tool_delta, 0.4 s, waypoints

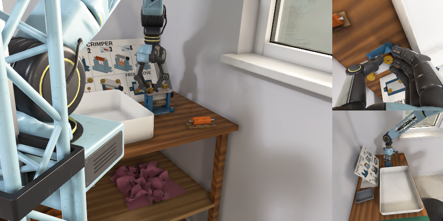R -44 400 1292, 1 100 0, -100 1 3, 23, tips 0 -23 175, 30 18 177, 0 23 179, -30 16 177. Camera 522, 2 36 93, 100 -4 0

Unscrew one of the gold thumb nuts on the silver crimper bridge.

R499500499500501414485t500504499i500499500m500495499r500499500
